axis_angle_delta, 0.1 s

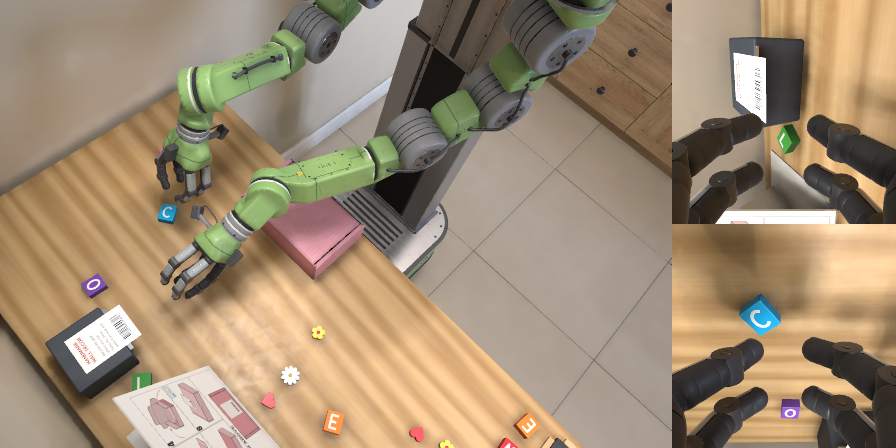R 621 -155 133, 33 0 -94, -1 100 0, 24, tips 19 -20 146, 18 20 147, -18 20 147, -18 -19 147. L 751 6 112, 86 -5 -51, -51 3 -86, 28, tips 18 22 147, 18 -22 146, -18 -22 147, -18 22 146. Base. Camera 889 385 1140, -40 -24 -89, -70 70 13

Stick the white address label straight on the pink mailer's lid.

right position: -0.1 0.0 0.0; rotation: -0.08 -1.00 0.00 0.1; gripper: 2.4; thumb: 0.0 0.0 0.0; index: 0.0 0.0 0.0; middle: 0.0 0.0 0.0; ring: 0.0 0.0 0.0
left position: 0.0 0.0 0.1; rotation: 0.04 -1.00 -0.01 0.1; gripper: 2.8; thumb: 0.0 0.0 0.0; index: 0.0 0.0 0.0; middle: 0.0 0.0 0.0; ring: 0.0 0.0 0.0
base: 3.6 -0.7 0.0
